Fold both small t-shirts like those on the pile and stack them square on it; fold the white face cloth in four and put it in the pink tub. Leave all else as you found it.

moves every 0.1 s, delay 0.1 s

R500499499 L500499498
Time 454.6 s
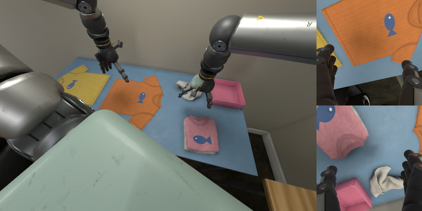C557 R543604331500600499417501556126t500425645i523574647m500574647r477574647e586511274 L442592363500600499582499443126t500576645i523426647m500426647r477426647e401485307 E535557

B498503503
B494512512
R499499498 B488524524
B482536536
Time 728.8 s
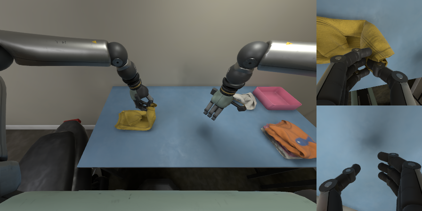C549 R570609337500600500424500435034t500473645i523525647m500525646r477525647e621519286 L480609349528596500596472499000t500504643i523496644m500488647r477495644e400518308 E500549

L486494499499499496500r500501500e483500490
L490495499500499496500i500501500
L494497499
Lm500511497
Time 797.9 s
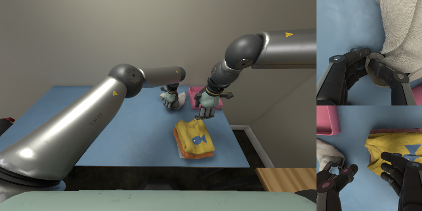C549 R548600333499599514510514401044t500468645i523531646m500531646r477530646e611509289 L520642376504600503577495564001t500506642i523494644m500488646r477493644e472543316 E500549

L498481498501499499500e494491502
L498478498i500501500
L497478499500499499500t500491496
L497477498501499499500
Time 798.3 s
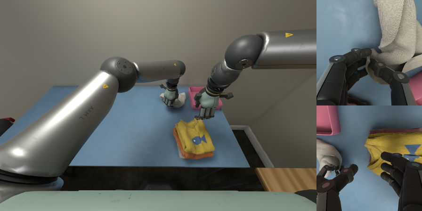C549 R548600333499599514510514401044t500468645i523531646m500531646r477530646e612509289 L520635376505600504576493565001t500506642i523495644m500488647r477494644e468538317 E500549

L497477498501499499500
L497478499501499499500r500502500
L497478498501498498500
L496477498503497497500m500511497
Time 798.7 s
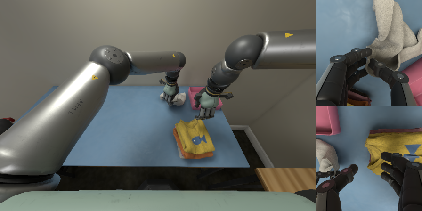C549 R548600333499599514510514401044t500468645i523531646m500531646r477530646e612509289 L519625376506600506575491566001t500506643i523496644m500488647r477494644e465532317 E500549

L495477497504498496500i500501500
L494476497504498496500
L493475497503497497500t500490495m500511496
L493474497503497497500r500502500
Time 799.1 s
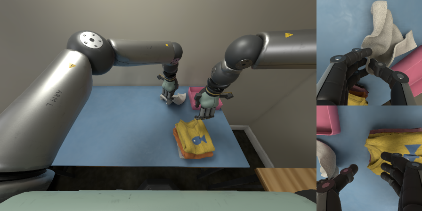C549 R548600333499599514510514401044t500468645i523531646m500531646r477530646e612509289 L518615375511599511572484568001t500507643i523496644m500488647r477495644e455524318 E500549

L493474497503497497500
L491474496504497496500
L490474496504497496500i500501500
L490474496503497497500m500511496
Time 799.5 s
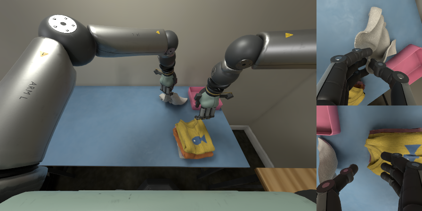C549 R548600333499599514510514401044t500468645i523531646m500531646r477530646e612509289 L515604374515597517567477570000t500507643i523497644m500488647r477495644e445517317 E500549

L491474496503498497500
L490474496504498497500
L489475496504497497500
L489476496503497497500
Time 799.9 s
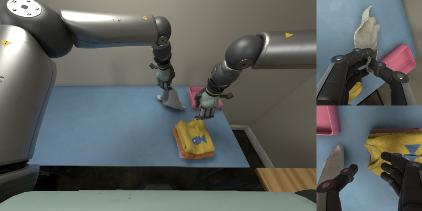C549 R548600333499599514510514401044t500468645i523531646m500531646r477530646e612509289 L511593373519595523563470571001t500507643i523497644m500488647r477495644e436511315 E500549

L490476496503497496500
L489477497504497496500
L488478496504497497500
L488478496503496498500
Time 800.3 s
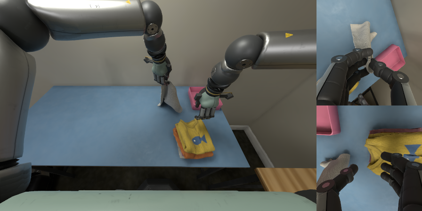C549 R548600333499599514510514401044t500468645i523531646m500531646r477530646e612509289 L507583373523593529558463573000t500507643i523497644m500488647r477495645e427507312 E500549

L487477496503496498500e487489490
L485477495503496498500
L483477495504496498500
L482476495504496498500e483488488
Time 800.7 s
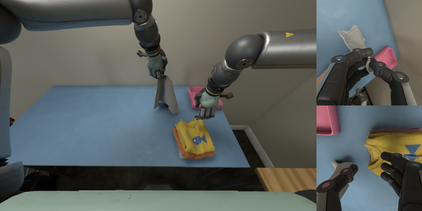C549 R548600333499599514510514401044t500468645i523531646m500531646r477530646e612509289 L501573371524591535553458574000t500507643i523497644m500488647r477495645e420502307 E500549

L481478495503496498500e484488487
L481478495503496498500
L481478495504496498500
L481478495504496498500
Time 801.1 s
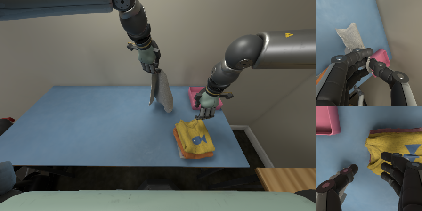C549 R548600333499599514510514401044t500468645i523531646m500531646r477530646e612509290 L494563370524588541546452574000t500507643i523497644m500488647r477495645e412498302 E500549

L481479495503496498500
L482480495503496498500
L482481495504496498500
L482481495504496498500
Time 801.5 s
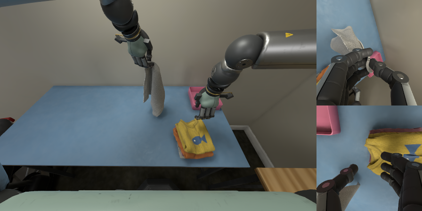C549 R548600333499599514510514401044t500468645i523531646m500531646r477530646e612509290 L486554369524585548540447574000t500507643i523497644m500488647r477495645e404496296 E500549

L484483495503496498500
L486485496503496498500
L487486496504496498500
L489488496504496498500
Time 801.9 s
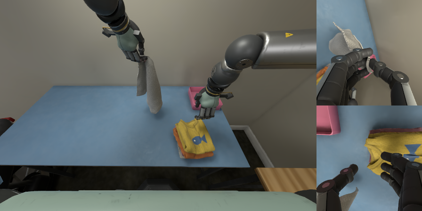C549 R548600333499599514510514401044t500468645i523531646m500531646r477530646e612509290 L479547367524581554534441574000t500507643i523497644m500488647r477495645e398495291 E500549

L490490497504496498500
L493491497503496498500
L496495498502497499500
hold
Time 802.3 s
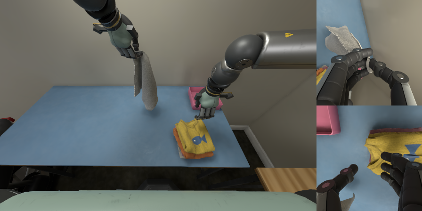C549 R548600333499599514510514401044t500468645i523531646m500531646r477530646e612509290 L474542366523577559528436572000t500507643i523497644m500488647r477495645e394495288 E500549

hold
hold
hold
hold
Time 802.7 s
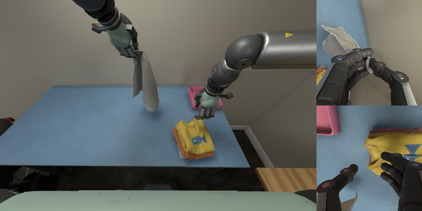C549 R548600333499599514510514401044t500468645i523531646m500531646r477530646e612509290 L474542366522577560527436572000t500506643i523497644m500488647r477495645e394494288 E500549

L500499499
hold
hold
hold
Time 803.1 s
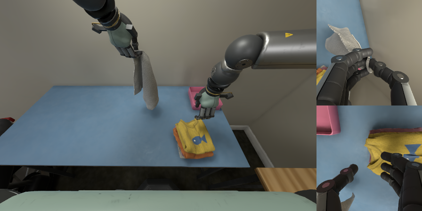C549 R548600333499599514510514401044t500468645i523531646m500531646r477530646e612509290 L474542367522577560527436572000t500506643i523497644m500488647r477495645e394494288 E500549

hold
hold
hold
hold
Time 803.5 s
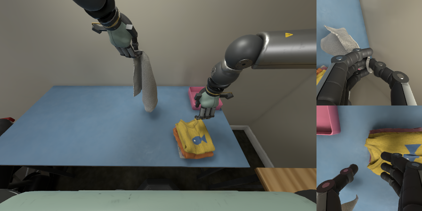C549 R548600333499599514510514401044t500468645i523531646m500531646r477530646e612509290 L474542367522577560527436572000t500506643i523497644m500488647r477495645e394494288 E500549

hold
hold
hold
hold
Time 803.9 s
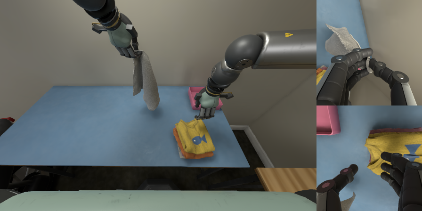C549 R548600333499599514510514401044t500468645i523531646m500531646r477530646e612509290 L474542367522577560527436572000t500506643i523497644m500488647r477495645e394494288 E500549

hold
hold
hold
hold
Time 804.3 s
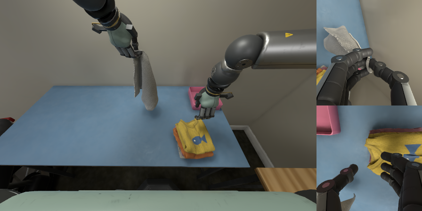C549 R548600333499599514510514401044t500468645i523531646m500531646r477530646e612509290 L474542367522577560527436572000t500506643i523497644m500488647r477495645e394494288 E500549

hold
hold
hold
hold
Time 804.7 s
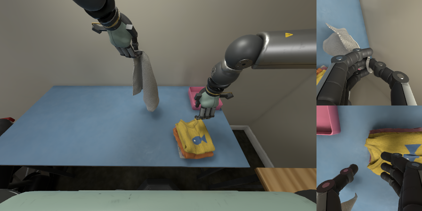C549 R548600333499599514510514401044t500468645i523531646m500531646r477530646e612509290 L474542367522577560527436572000t500506643i523497644m500488647r477495645e394494288 E500549

hold
hold
hold
hold
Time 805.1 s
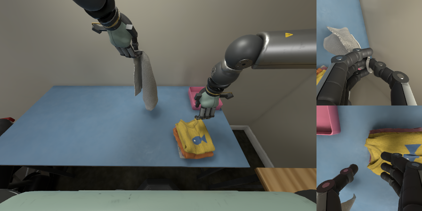C549 R548600333499599514510514401044t500468645i523531646m500531646r477530646e612509290 L474542367522577560527436572000t500506643i523497644m500488647r477495645e394494288 E500549

hold
hold
hold
hold
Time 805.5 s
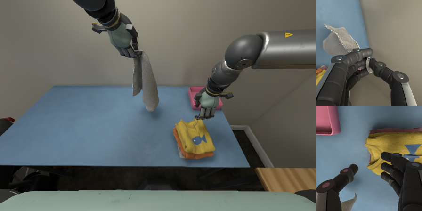C549 R548600333499599514510514401044t500468645i523531646m500531646r477530646e612509290 L474542367522577560527436572000t500506643i523497644m500488647r477495645e394494288 E500549

hold
hold
hold
hold
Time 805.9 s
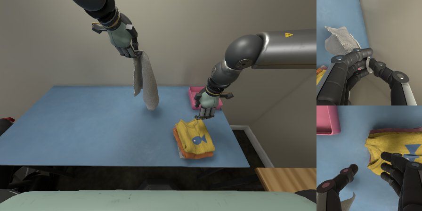C549 R548600333499599514510514401044t500468645i523531646m500531646r477530646e612509290 L474542367522577560527436572000t500506643i523497644m500488647r477495645e394494288 E500549

hold
hold
hold
hold
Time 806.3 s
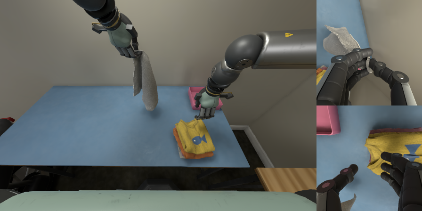C549 R548600333499599514510514401044t500468645i523531646m500531646r477530646e612509290 L474542367522577560527436572000t500506643i523497644m500488647r477495645e394494288 E500549

hold
hold
hold
hold
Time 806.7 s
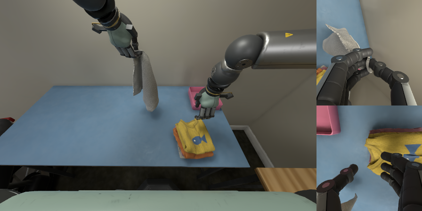C549 R548600333499599514510514401044t500468645i523531646m500531646r477530646e612509290 L474542367522577560527436572000t500506643i523497644m500488647r477495645e394494288 E500549

hold
hold
hold
hold
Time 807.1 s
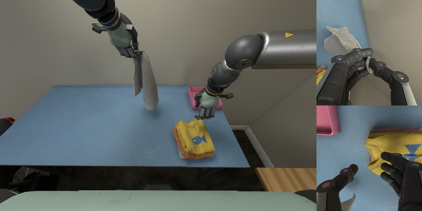C549 R548600333499599514510514401044t500468645i523531646m500531646r477530646e612509290 L474542367522577560527436572000t500506643i523497644m500488647r477495645e394494288 E500549

hold
hold
hold
hold
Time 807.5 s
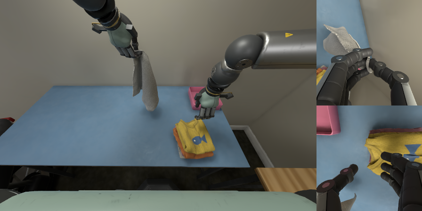C549 R548600333499599514510514401044t500468645i523531646m500531646r477530646e612509290 L474542367522577560527436572000t500506643i523497644m500488647r477495645e394494288 E500549

hold
hold
hold
hold
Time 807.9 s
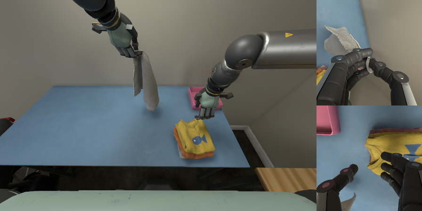C549 R548600333499599514510514401044t500468645i523531646m500531646r477530646e612509290 L474542367522577560527436572000t500506643i523497644m500488647r477495645e394494288 E500549

hold
hold
hold
hold
